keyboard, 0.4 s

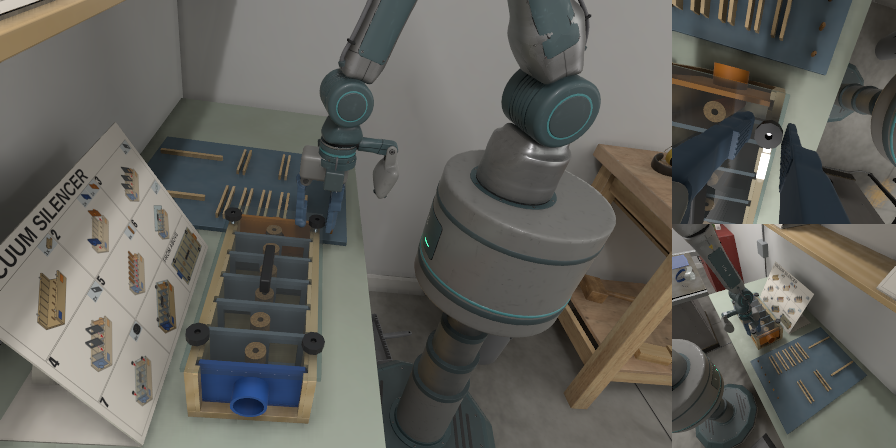R 51 494 686, 0 100 0, 100 0 -3, 38. Base. Camera 621, 8 58 81, 99 -14 0

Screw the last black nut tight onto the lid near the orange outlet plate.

> a7 f1 w14 q51
